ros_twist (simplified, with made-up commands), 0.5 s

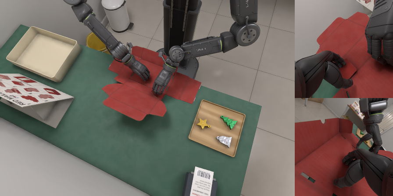R 393 -48 15, 0 -1 -100, 6 100 -1, 53, tips 13 7 105, 18 72 106, 3 73 105, -10 72 102, -23 74 92. L 450 76 43, 23 -5 -97, -95 21 -24, 44, tips 12 -11 104, 18 -68 106, 3 -68 105, -10 -68 102, -23 -70 92. Base. Camera 778 244 869, -29 -22 -93, -40 91 -9

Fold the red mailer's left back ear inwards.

right_twist: {linear: {x: 0.000, y: 0.000, z: 0.000}, angular: {x: 0.00, y: 0.00, z: 0.00}}
right_gripper: {position: 0.058}
right_thumb: {thumb_x: 0.000, thumb_y: 0.000, thumb_z: 0.000}
right_index: {index_x: 0.000, index_y: 0.003, index_z: -0.001}
right_middle: {middle_x: 0.000, middle_y: 0.000, middle_z: 0.000}
right_ring: {ring_x: 0.000, ring_y: 0.000, ring_z: 0.000}
right_little: {little_x: 0.000, little_y: 0.000, little_z: 0.000}
left_twist: {linear: {x: -0.049, y: 0.062, z: 0.055}, angular: {x: 0.00, y: 0.00, z: -0.05}}
left_gripper: {position: 0.044}
left_thumb: {thumb_x: 0.000, thumb_y: 0.000, thumb_z: 0.000}
left_index: {index_x: 0.000, index_y: 0.001, index_z: -0.002}
left_middle: {middle_x: 0.000, middle_y: 0.000, middle_z: 0.000}
left_ring: {ring_x: 0.000, ring_y: 0.000, ring_z: 0.000}
left_little: {little_x: 0.000, little_y: 0.000, little_z: 0.000}
cmd_vel: {linear: {x: 0.000, y: 0.000}, angular: {z: 0.000}}
